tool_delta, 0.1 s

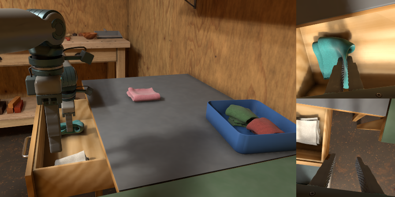R -209 312 527, 0 100 0, 32 0 -95, 50. L -318 505 964, -10 95 29, 30 31 -90, 10. Base. Camera 1203, 1 35 94, 100 -3 0

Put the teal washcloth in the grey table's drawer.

R500500500 L500510511501501500498 B500500500
